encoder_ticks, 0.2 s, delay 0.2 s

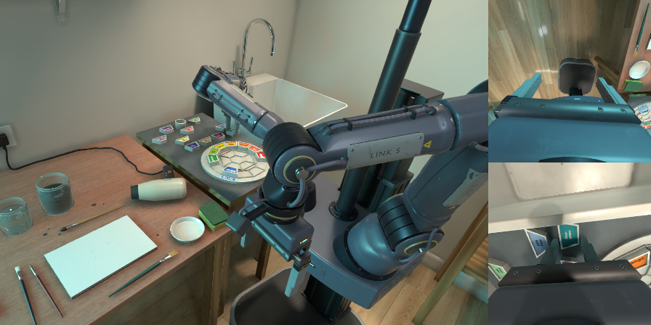R joints 70 54 -75 79 68 72 27, -91 -683 29, 0 -1 -100, -13 99 -1, 44. L joints -26 18 -3 92 -18 78 27, 427 126 279, 0 0 -100, 0 -100 0, 110. Torso joints 457. Base. Camera 715 363 720, -55 -63 -55, -79 60 10
2845,2662,1200,2947,2825,2868,2355,44,1755,2256,2009,3096,1846,2938,2360,110,457,0,0,2048

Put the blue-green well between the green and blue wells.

2850,2672,1209,2944,2832,2860,2359,34,1755,2256,2009,3096,1846,2938,2359,110,457,0,0,2048
